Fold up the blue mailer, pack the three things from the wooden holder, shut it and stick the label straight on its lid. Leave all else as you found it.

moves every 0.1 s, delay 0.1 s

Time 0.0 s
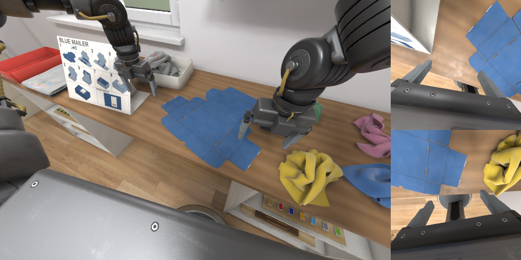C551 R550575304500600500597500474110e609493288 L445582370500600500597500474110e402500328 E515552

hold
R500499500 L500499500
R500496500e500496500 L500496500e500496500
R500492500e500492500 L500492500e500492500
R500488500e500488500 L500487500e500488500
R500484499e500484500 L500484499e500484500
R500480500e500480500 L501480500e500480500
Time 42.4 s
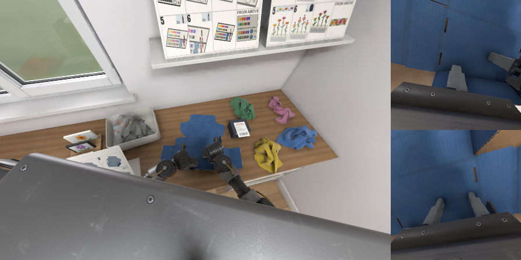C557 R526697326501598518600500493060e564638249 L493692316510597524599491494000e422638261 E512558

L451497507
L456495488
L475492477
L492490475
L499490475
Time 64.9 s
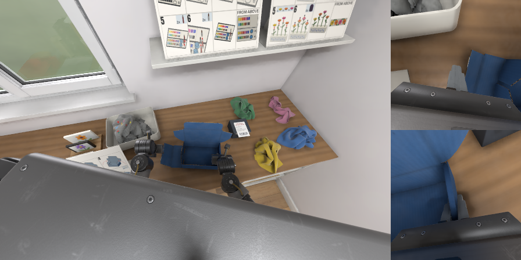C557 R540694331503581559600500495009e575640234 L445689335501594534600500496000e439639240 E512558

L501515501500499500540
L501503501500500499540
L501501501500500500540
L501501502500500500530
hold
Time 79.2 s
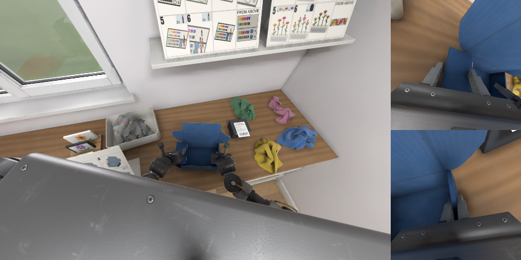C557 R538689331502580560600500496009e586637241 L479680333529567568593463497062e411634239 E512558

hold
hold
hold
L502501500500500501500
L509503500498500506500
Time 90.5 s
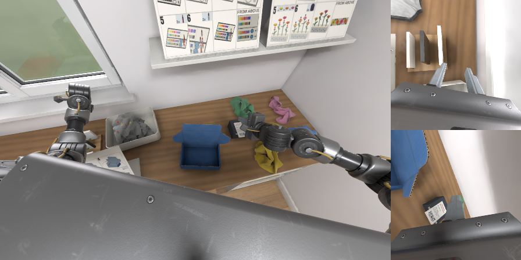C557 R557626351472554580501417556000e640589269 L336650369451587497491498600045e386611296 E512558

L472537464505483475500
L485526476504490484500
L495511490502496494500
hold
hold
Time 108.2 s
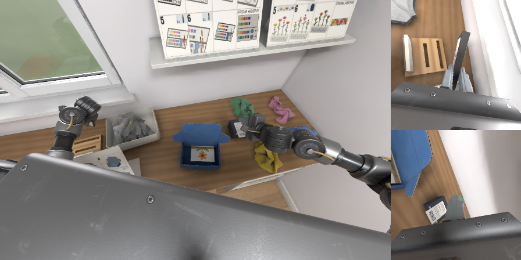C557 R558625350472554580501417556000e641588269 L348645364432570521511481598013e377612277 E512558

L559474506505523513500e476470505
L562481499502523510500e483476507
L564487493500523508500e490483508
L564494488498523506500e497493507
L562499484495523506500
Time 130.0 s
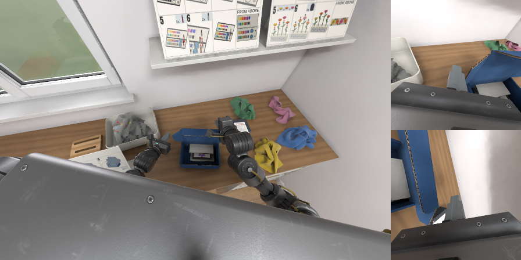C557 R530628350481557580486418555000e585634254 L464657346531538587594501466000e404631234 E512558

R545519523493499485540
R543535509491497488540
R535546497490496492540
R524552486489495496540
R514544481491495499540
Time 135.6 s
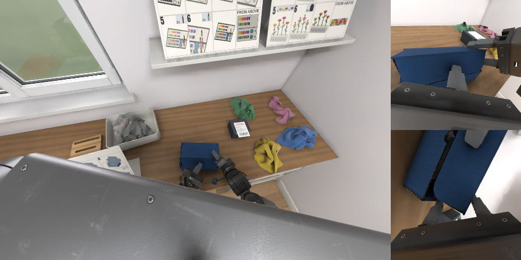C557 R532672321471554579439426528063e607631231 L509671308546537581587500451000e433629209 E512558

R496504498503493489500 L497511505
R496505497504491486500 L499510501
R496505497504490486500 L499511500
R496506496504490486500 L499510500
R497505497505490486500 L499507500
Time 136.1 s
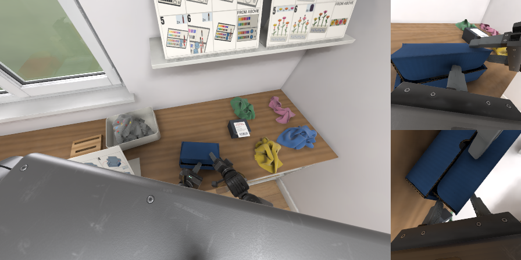C557 R530673320471554579423438514063e606632232 L509676310546537581587500451000e433630213 E512558

R504501499505490485500 L499503498
R511499500504490485500 L497499493
R510507498502493490500 L486494482
R506517495 L477491472
R502523495 L481492478
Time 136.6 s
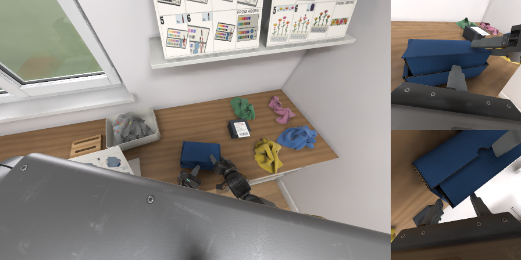C557 R532674318471554579411455498064e608630232 L505676304545538581587500451000e431629209 E512558

R500526495 L491496491
R499520499
R499513500
R500506500
hold
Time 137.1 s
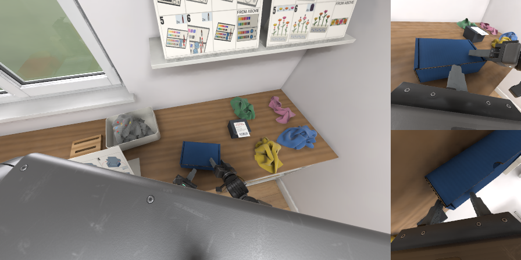C557 R533683317471554579411455498064e607631231 L501674300545538581587500451000e426625205 E512558

hold
hold
hold
R504487497 L503489522497503504500
R511475496499501501500 L506478544495507508500
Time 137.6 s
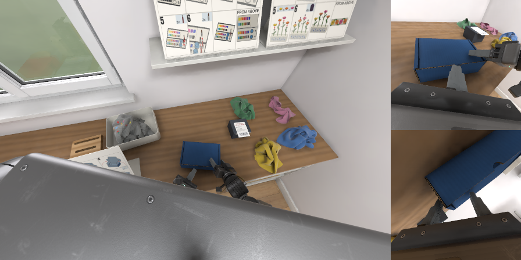C557 R533683317471554579411455498064e607631232 L502674301546538580587500451000e426625205 E512558

R525478509498508508500 L507473557497513514500
R538493525497516517500 L506477555499519520500
R545501533496521522500e517490507 L504483548501521526500
R546502533496522524464e515491507 L502488540501521531500
R546501532497521524500 L502493530499521532500
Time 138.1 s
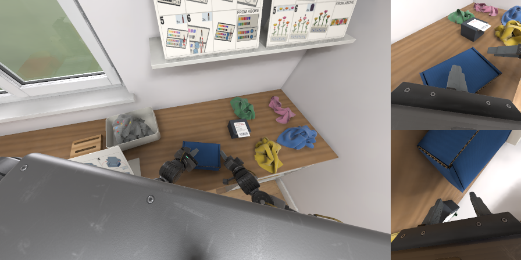C557 R549677325477552582426436520064e615627231 L505663326550556566566524429000e425636230 E512558

R546501531498520525500 L502495524496521532500
R547501531498520525500 L500499519491521532500
R547501532498519526500 L498500517487520531500
R547501532499519527500 L496501514484521529500e561499534
R544501529499517525500 L497501509482520525500
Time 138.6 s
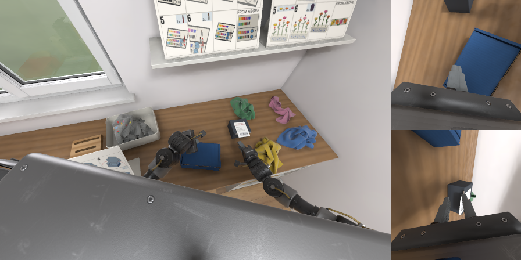C557 R573677342484546587471413541028e621623234 L504661338530586541517538409000e437640258 E512558

R528500517500511516500 L500500503487514515500
R512499507
R500499500 L498501498498501501500
hold
R499500499500500500500
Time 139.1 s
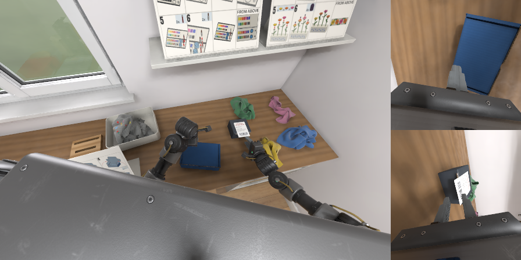C557 R582677348487544589494410543028e621623236 L504662340519595524495525403000e452638267 E512558

hold
hold
hold
R498500510
R497501520
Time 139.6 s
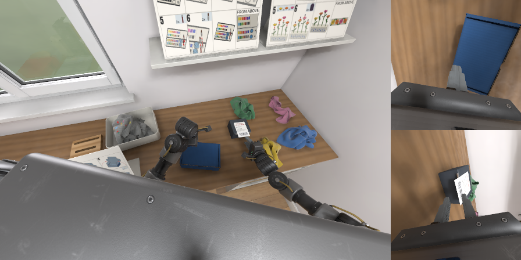C557 R582677348487544589494410543028e621623236 L504662340519595524495525403000e452638267 E512558

R496502526
R497503523
R498501515
hold
hold
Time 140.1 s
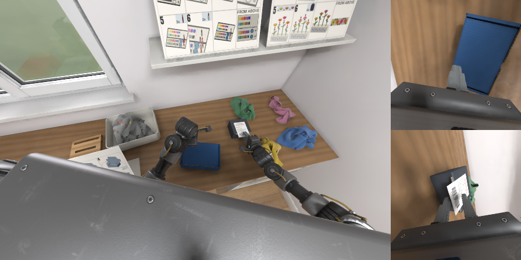C557 R581678358487544589494410543028e617624244 L504662339519595524496525403000e452638267 E512558

R500500499500500500472
hold
hold
hold
L500500500
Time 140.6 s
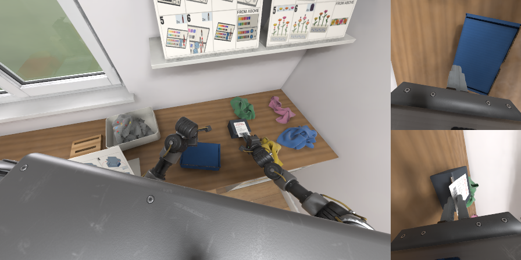C557 R581678358487544589494410543004e617624244 L504662340519595524496525403000e452638267 E512558

hold
R500505498
R500499496497500499500
R501489493
R501470489
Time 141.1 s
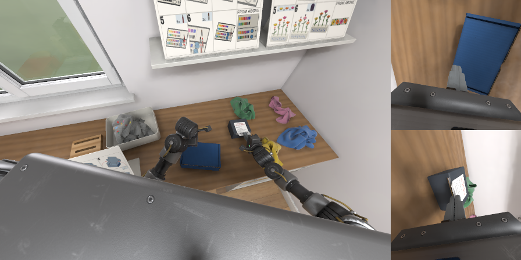C557 R581676358487543589494410543000e617624244 L504662339519595524496525403000e452638267 E512558

R499455485500501500500
R483464481502502500500
R465481478503503500500
R453493476504504500500
R451497476504505500500e460525485
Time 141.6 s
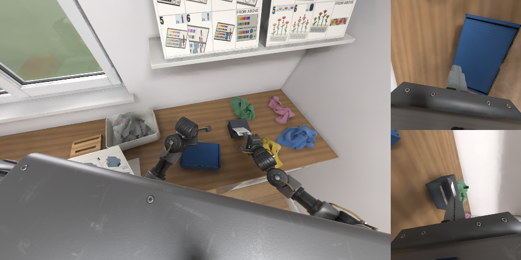C557 R572662349490542590495409541000e620623238 L504662340519595524496525403000e452638267 E512558

R451500474504505500500
R452501474505505500500
R453502474505505500500
R453502475505505500500
R453503476504505500500
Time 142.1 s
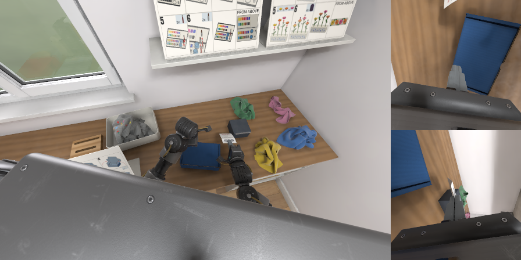C557 R548662336497535594498406535000e598635229 L504662340519595524496525403000e452638267 E512558

R453504475504505500500
R453505475505505500500
R454506475505505500500
R453507475505505500500
R456507477504504500500
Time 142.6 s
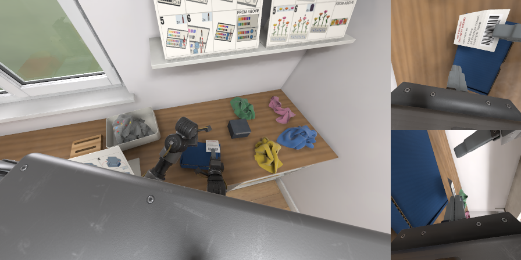C557 R524664324505527596501404527000e570640219 L504662340519595524496525403000e452638267 E512558

R471505485
R489502494501501500500
hold
hold
hold
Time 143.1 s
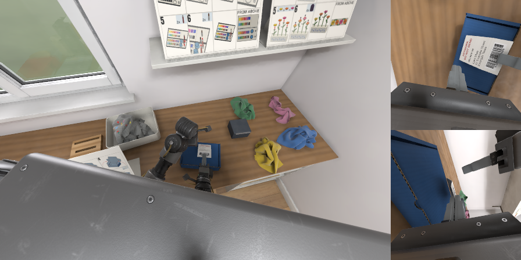C557 R515666318509524597501403524000e557639215 L504662340519595524496525403000e452638267 E512558

hold
R500512499 L520509499
R501524498500500501500e501501504 L539521498500499500500
R502527496 L542535497
R502521495 L529542496501499500500
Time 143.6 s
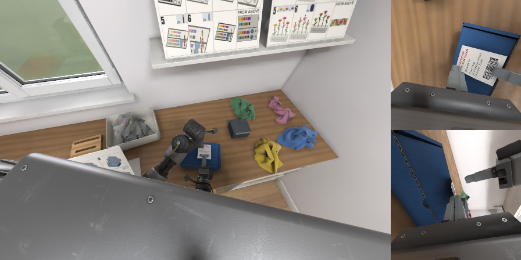C557 R515672318508524597502403524000e557639216 L514667339519595524496525403000e453638270 E512558

R499511495 L514535496501500500500
R498504497 L504523498
L500511499
hold
hold
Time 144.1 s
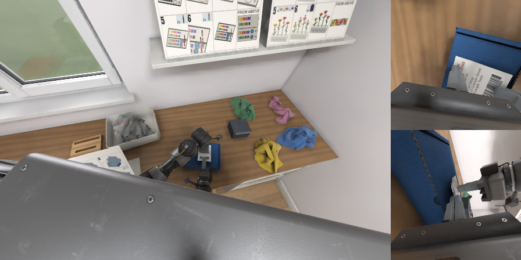C557 R515676317508524597502403524000e556639216 L519679339519595525496526404000e452638273 E512558

R501500500500500500514
hold
hold
hold
R500500498
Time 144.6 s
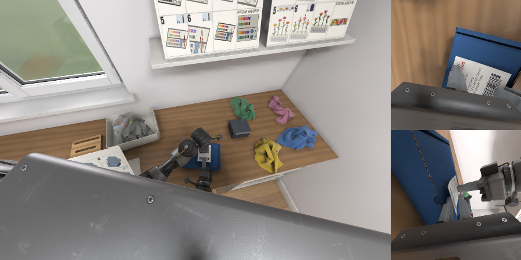C557 R515676317508524597502403524014e556639216 L519679338519595525496526404000e452638273 E512558

R499497488
R501494475
R512491465
R526490461 L500503499
R542491467 L500498499
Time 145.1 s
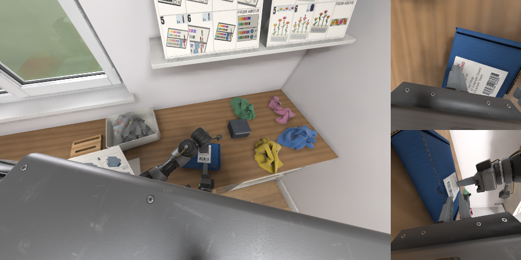C557 R518674306508524597502403524014e559638209 L519679339519595525496526404000e452638273 E512558

R548491477 L500494496
R533494488 L499495482
R513497496 L497499469
L496506473
R499500500 L497509488
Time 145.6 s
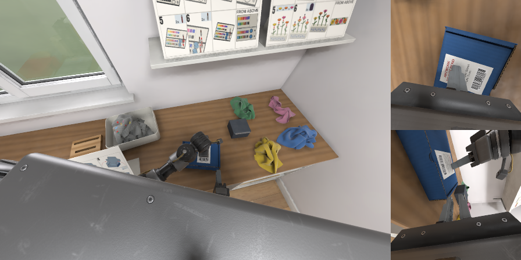C557 R532670298508524597502403524014e575636199 L518678330518595525496526403000e447638270 E512558

L499507499
L501504500
hold
hold
hold
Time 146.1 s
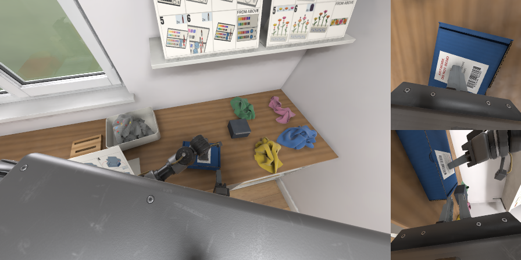C557 R533671298508524597502403524014e576636199 L518680329518595525496526404000e446639269 E512558

hold
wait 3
L501502500
L501498500
L501493497
L500494482
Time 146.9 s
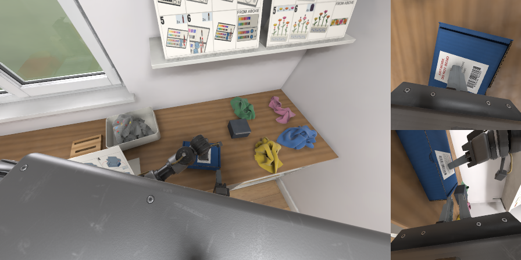C557 R533671298508524597502403524014e576636199 L518679329518595525496526403000e446639269 E512558

L498500468
L497507473
L498509488
L500507499
hold
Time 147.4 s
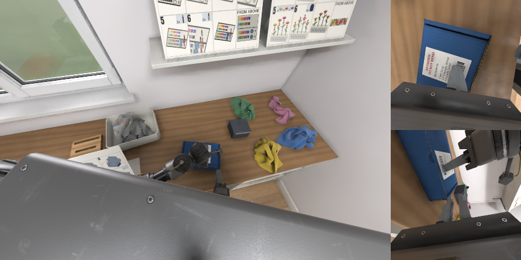C557 R533670298508524597502403524014e576636200 L517680320519595525496526404000e440639269 E512558

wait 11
R501500501
hold
R501501501
hold
hold
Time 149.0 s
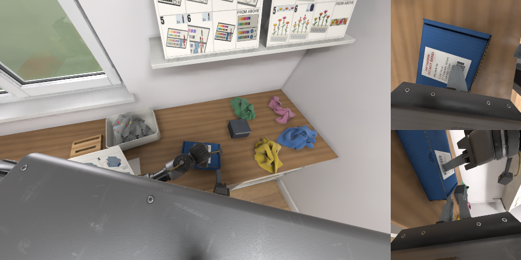C557 R533671298508524597502403524014e576636200 L517680319518595525496526404000e440639268 E512558

hold
R501500500500500500540 L501492500
R501500500500500500540 L499480500500500500540
R501500500500500500540 L488468502503497499540
R500500500500500500538 L475467502505494498540
L463474502507493497540
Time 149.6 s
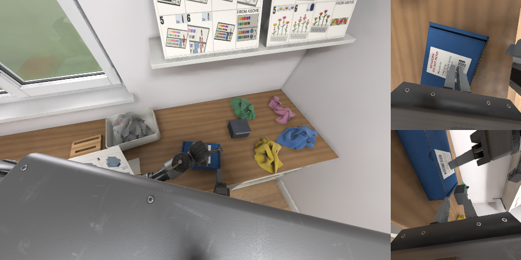C557 R533671298508524597502403524037e575636199 L515673319518595526498527404013e438639269 E512558

L456481502507493497532
L452487502507493497500
L453490502507494497500
L453491501507494497500
L453491501507493497500
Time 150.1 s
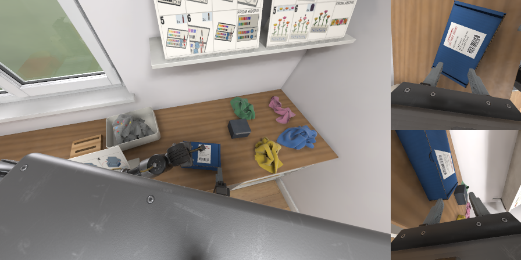C557 R533671298508524597502403524060e576636199 L494663320519590540511539408060e412634274 E512558

L454491502507493497500
L458492502506494497500
R500500500 L471496501e468469523
L487499499501499499500e486484512
Le498497503
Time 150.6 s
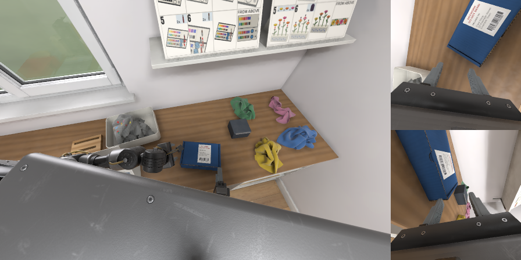C557 R533671298508524597502403524060e576636199 L473659321519584552522548415060e386616287 E512558

L501501499
R500500500
hold
hold
hold
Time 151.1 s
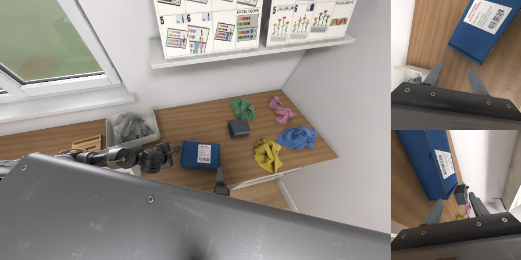C557 R533671298508524597502403524060e576636199 L473659321519584552522547415060e385615288 E512558

hold
hold
hold
hold
hold
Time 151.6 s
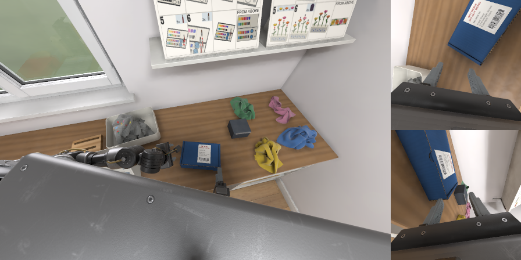C557 R533671298508524597502403524060e576636199 L472659321519584552522547415060e385615288 E512558

hold
hold
hold
hold
hold
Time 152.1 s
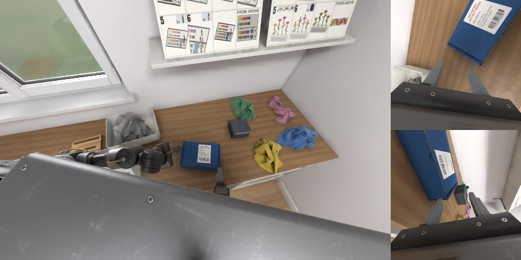C557 R533671298508524597502403524060e576636199 L473659321519584552522547415060e385615288 E512558

done
